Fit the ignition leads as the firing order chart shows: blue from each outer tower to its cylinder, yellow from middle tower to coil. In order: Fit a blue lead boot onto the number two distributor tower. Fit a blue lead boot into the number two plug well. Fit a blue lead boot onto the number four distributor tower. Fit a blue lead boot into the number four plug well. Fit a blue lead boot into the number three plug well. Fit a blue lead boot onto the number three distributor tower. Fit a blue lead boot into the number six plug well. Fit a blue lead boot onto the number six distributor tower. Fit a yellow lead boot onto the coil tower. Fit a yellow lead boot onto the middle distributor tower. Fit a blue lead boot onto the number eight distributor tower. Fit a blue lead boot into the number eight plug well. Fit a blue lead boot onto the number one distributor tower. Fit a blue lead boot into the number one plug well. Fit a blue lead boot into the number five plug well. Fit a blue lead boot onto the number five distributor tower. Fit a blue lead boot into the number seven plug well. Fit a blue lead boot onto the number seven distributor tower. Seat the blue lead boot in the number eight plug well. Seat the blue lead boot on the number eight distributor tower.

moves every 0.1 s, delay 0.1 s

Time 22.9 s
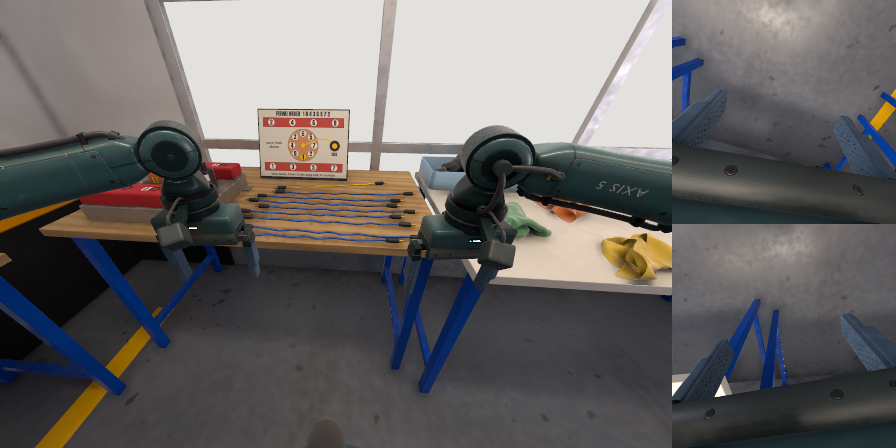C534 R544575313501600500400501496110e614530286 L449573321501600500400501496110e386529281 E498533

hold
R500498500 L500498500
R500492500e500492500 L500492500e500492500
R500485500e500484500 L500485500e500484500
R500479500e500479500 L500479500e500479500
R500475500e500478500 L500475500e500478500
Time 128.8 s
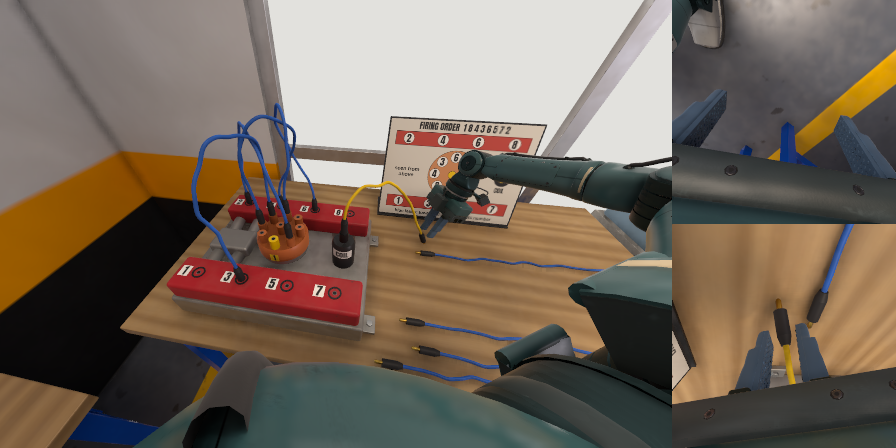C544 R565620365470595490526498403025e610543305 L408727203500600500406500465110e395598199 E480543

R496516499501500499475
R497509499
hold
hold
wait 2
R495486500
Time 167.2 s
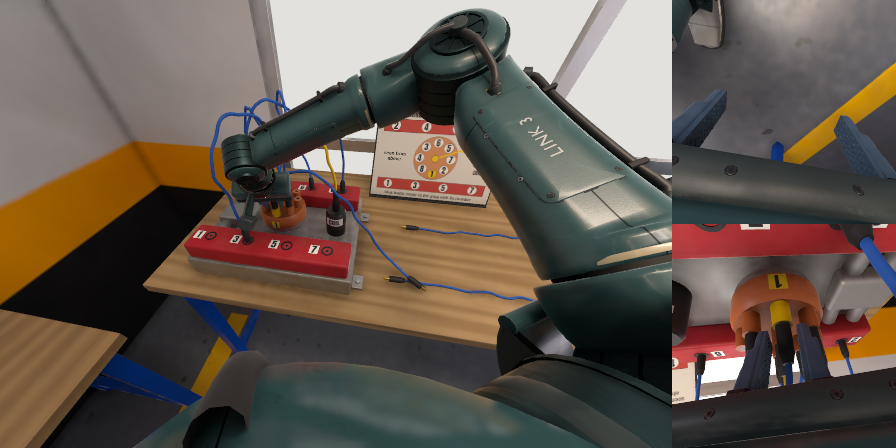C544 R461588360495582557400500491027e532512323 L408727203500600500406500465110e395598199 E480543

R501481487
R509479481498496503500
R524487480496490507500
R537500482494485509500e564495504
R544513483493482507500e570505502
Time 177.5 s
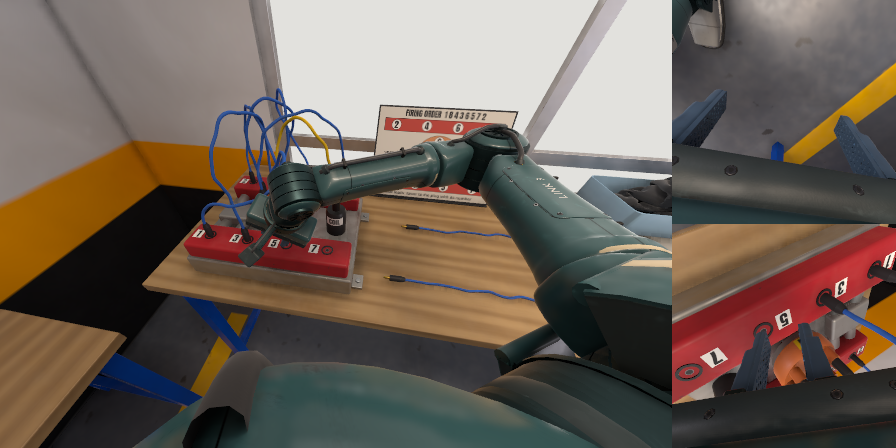C544 R472590332463585537415453522030e570544329 L408726203500600500406500465110e395597198 E480543

R556505504480521513500
R556506504480521512500e567504466
R555508503480521512500e561499460
R553510503481521513500e556498454
R553514502481521513500
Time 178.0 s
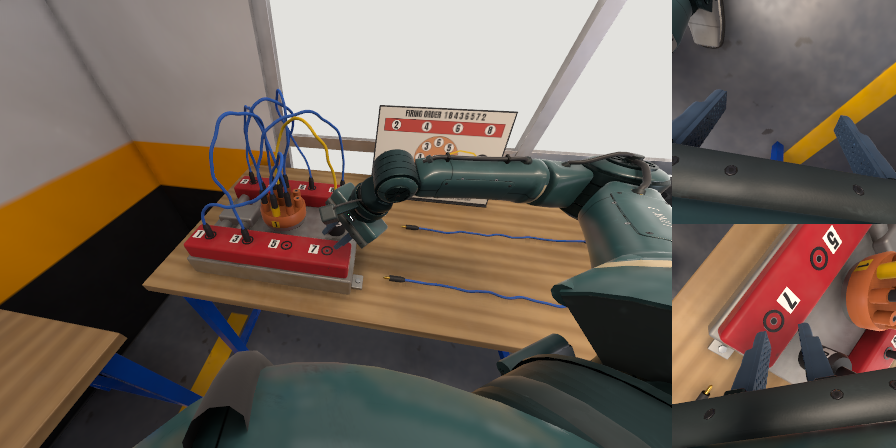C544 R503593334454586521445454570030e606546309 L408727203500600500406500465110e395598198 E480543

R552516500482521512500
R552520498482521512500
R551524495482521513500
R550528493482521513500
R546531491482521513500
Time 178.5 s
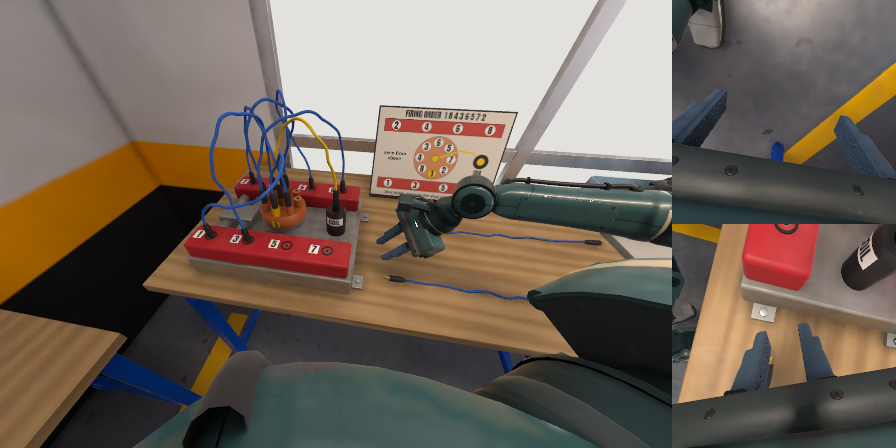C544 R528603333441580513485473595030e622542286 L408727203500600500406500465110e395598199 E480543

R537529491484518511500
R526525492487514509500
R514515495492508505500
hold
hold
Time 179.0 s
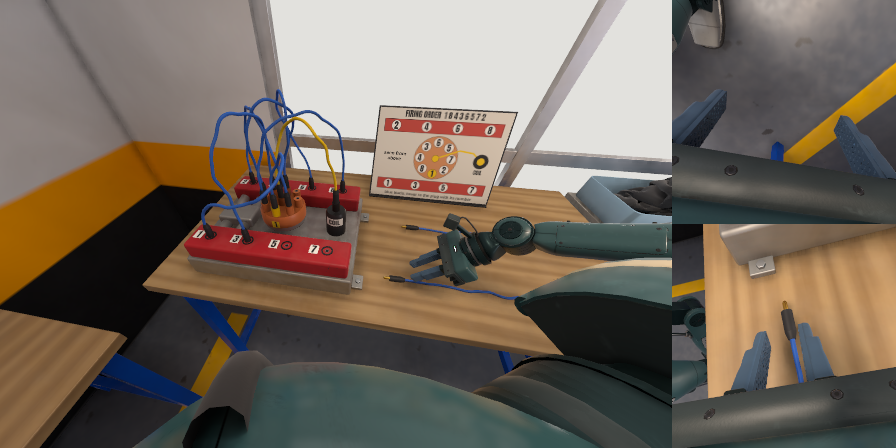C544 R546616329430571512517500599030e626537275 L408727203500600500406500465110e395598198 E480543

R499500500500500500500
hold
R498502500500500500495
R492510502500499500500
R487519505500498501500
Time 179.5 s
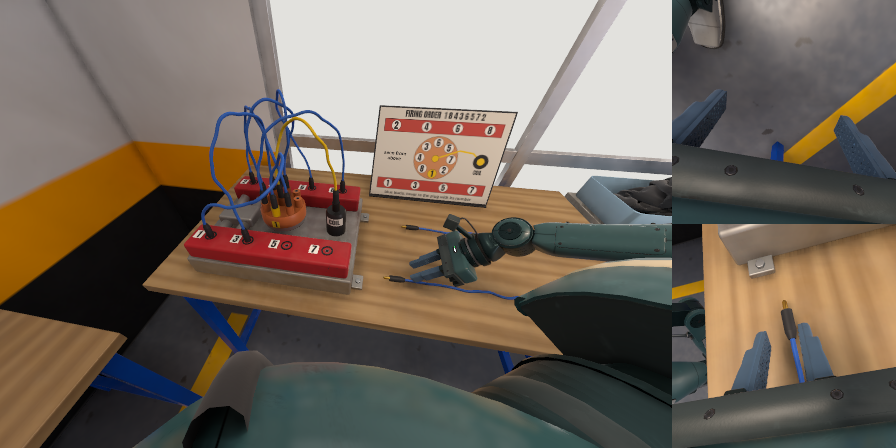C544 R544618330430571512516500599025e626538277 L408727203500600500406500465110e395598199 E480543

R484522506500497501500
R484521504
R487517503
R490513502500500500475
R495507501
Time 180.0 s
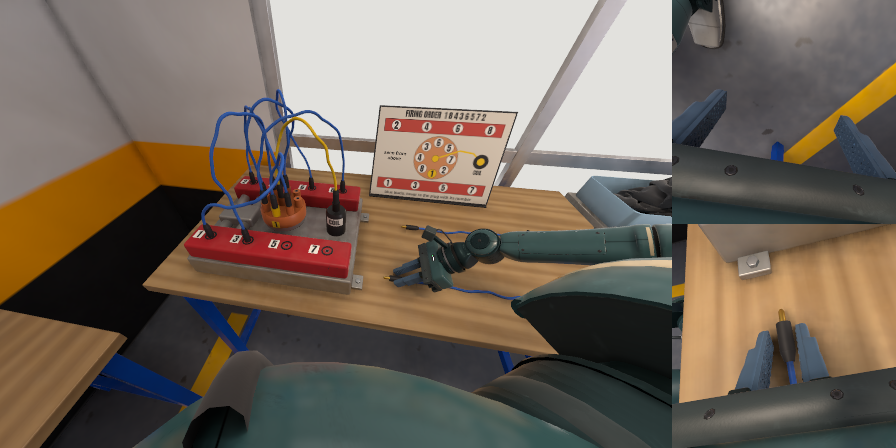C544 R537628332429570509514501599020e622545287 L408727203500600500406500465110e395598199 E480543

hold
hold
hold
hold
R495487502502499498500
R490471502504496497500
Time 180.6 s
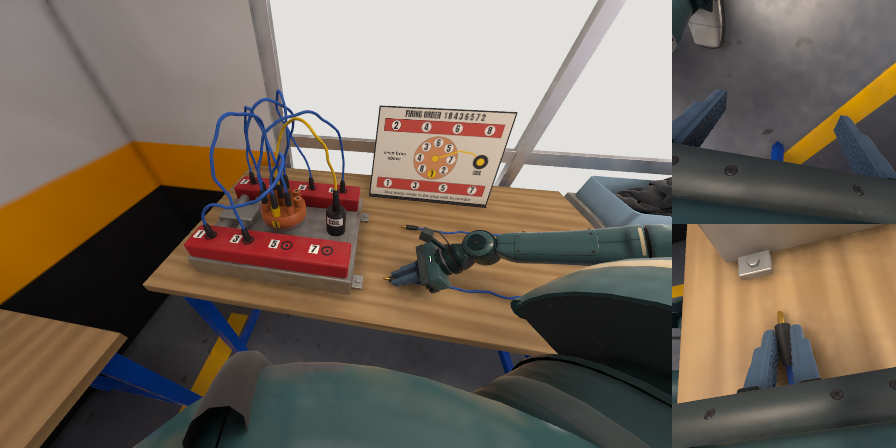C544 R536628331430570509513501599015e622545286 L408727203500600500406500465110e395598199 E480543

R487460499508488493500
R485458499513482489500
R484461502516480486500
R482466505517480485500
R480470507517480486500
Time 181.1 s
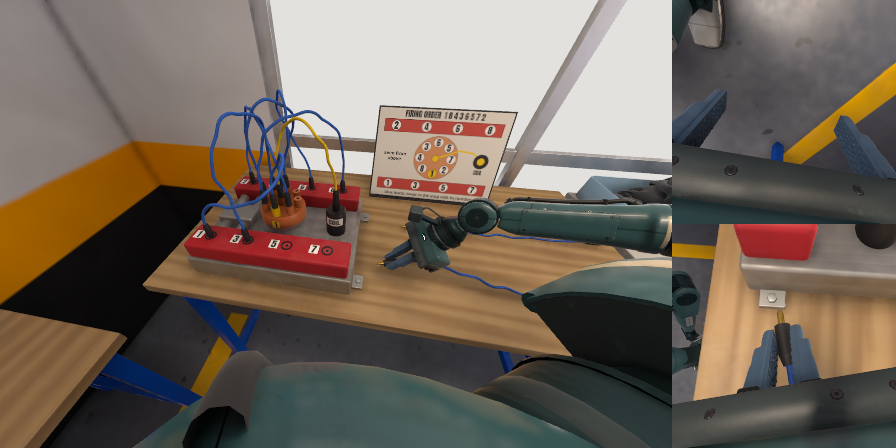C544 R529607332441581508484478596015e621543289 L408727203500600500406500465110e395598199 E480543

R478473507517480486500e483500530
R476477508518481485500
R475480509518482485500
R473484508517482485500
R471487508518482485500
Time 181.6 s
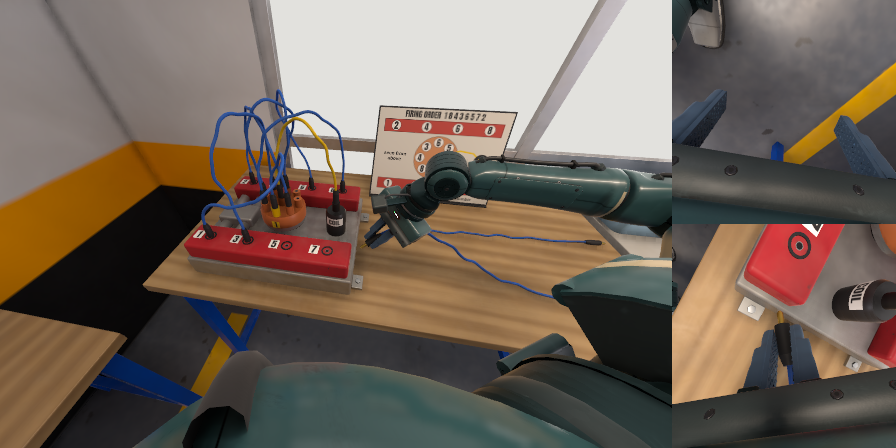C544 R516594337461590520443460572015e608543307 L408727203500600500406500465110e395598199 E480543

R469490507518482484500
R467492506518482484500
R464495505518482484500
R463498503518482484500e448491528
R462500502518483484500
